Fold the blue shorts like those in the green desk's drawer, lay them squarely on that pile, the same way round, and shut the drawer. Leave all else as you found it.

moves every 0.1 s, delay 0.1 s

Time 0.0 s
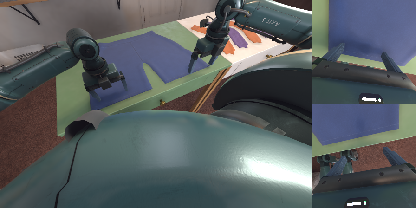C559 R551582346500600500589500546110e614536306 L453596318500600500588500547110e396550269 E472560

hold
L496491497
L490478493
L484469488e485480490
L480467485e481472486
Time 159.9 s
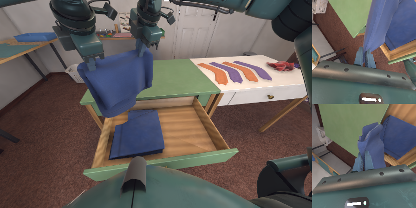C543 R481536363465586536560550438008e567500309 L447537331465586536560550438009e400505281 E491543

R476500492501486500500 L493499476500486500500e499482486
R477500493501487500500 L493500479499487500500e500483486
R477500493500488500500 L493500481499488500500e500483486
R477501493501488500500 L493500482500488500500e501484486
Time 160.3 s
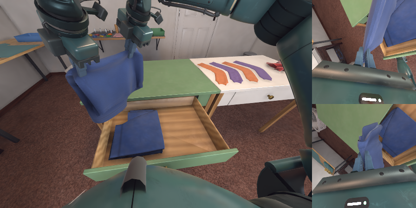C543 R471536359458586528571550451008e561502311 L444537322459586529571550451007e399498275 E491543

R476501493501488501500 L493500482501488501500e501484485
R476502492501488501500 L493501483501488501500e502485485
R476502493501489501500 L492501484501488501500e503485485
R475502492502489502500 L492501485500489501500e503485485
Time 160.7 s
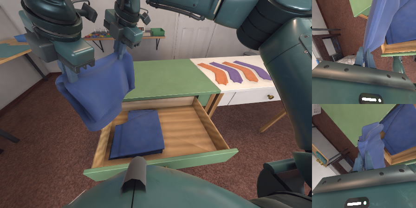C543 R461536356454586521578551465008e554504313 L441537314453586522578552465007e399491269 E491543

R475502492502489502500 L492502485501489502500e504485485
R475502492501489502500 L492502486501489502500e505485485
R475503492501489502500 L492503487501489502500e505487486
R475503492502489502500 L492503488501490502500e503491490
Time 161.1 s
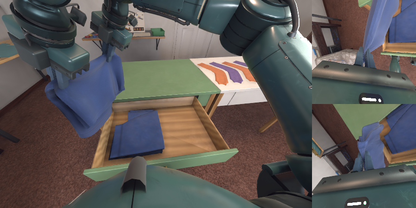C543 R451537352448584515581554478008e546507313 L438538308448584515581554478007e401485263 E491543

R475503492502490502500 L492503488501490502500e501496494
R475503492501490503500 L491502489501490502500e499498496
R476503492501490503500 L491502490501490502500
R477502492501491502500 L492503491501490502500
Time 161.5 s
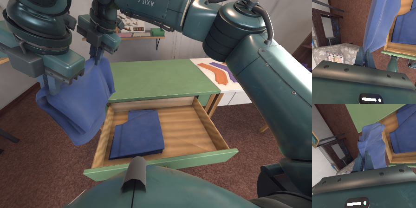C543 R440539349444582508582557491008e538511313 L434539304444583509582556491007e402483260 E491543

R477503492501491502500 L492503491501491502500
R477504493501491502500 L491503492500491502500
R478504493501492503500 L491503492500491502500
R479504493501492502500 L492504493501492502500
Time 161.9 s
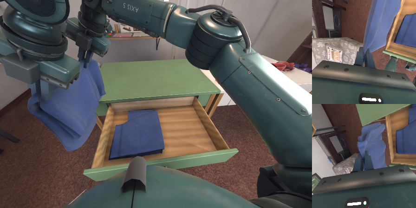C543 R431540346441581501581559503008e528514312 L430541300441581501581559502007e401483259 E491543

R479503493501492502500 L492503494501492502500
R480503493501492502500 L492503494500492502500
R482503494501493502500 L493503495500493502500
R488501496 L495502497
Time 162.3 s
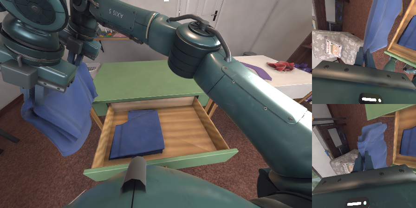C543 R422542343439579495578561512008e518517308 L427543298439579495579561511007e400483258 E491543

hold
hold
L501499500
hold
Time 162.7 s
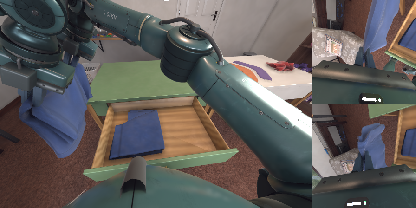C543 R420542342439579494578562514008e514518305 L426543297439579494578561513007e399484258 E491543

hold
L501499500
R500499501
hold
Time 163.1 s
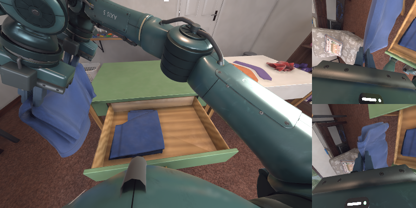C543 R420542342439579494578562514008e514518305 L426543297439579494578561513007e399484258 E491543

hold
hold
hold
hold
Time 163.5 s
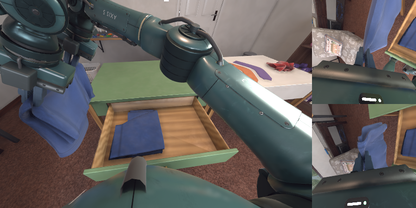C543 R420542342439579494578562514008e514518305 L426543297439579494578561513007e399484258 E491543

hold
hold
hold
hold
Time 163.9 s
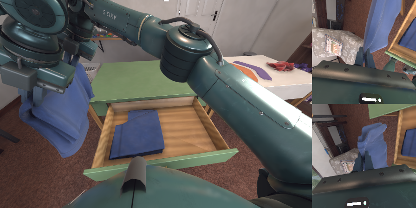C543 R420542342439579494578562514008e514518305 L426543297439579494578561513007e399484258 E491543

hold
hold
hold
hold
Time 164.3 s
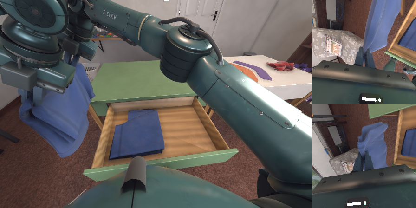C543 R420542342439579494578562514008e514518305 L426543297439579494578561513007e399484258 E491543

hold
hold
hold
hold
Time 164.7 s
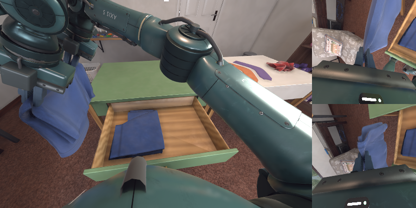C543 R420542342439579494578562514008e514518305 L426543297439579494578561513007e399484258 E491543

hold
hold
hold
hold
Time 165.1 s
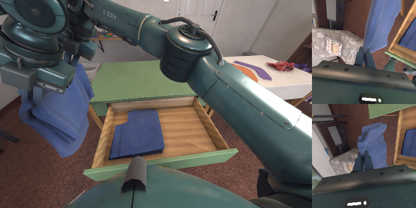C543 R420542343439579494578562514008e514518305 L426543297439579494578561513007e399484258 E491543

hold
hold
hold
hold
